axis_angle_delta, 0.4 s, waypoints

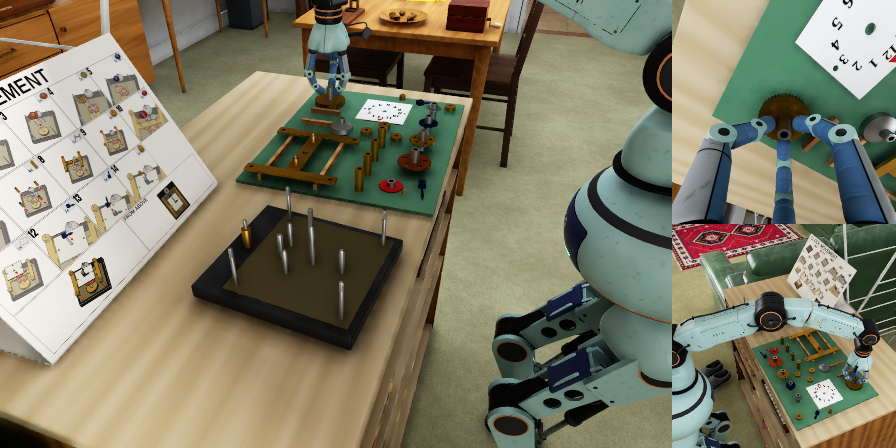R 601 -268 49, 0 0 -100, -10 99 0, 24, tips 0 -20 146, 17 10 147, -17 10 147. Base. Camera 240 786 500, 25 -75 -61, -95 -31 -1

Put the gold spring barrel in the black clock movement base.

position: 0.0 0.0 0.0; rotation: -0.08 -0.98 0.18 0.1; gripper: 1.3; thumb: 0.0 0.6 0.0; index: -0.5 -0.3 0.0; middle: 0.5 -0.3 0.0
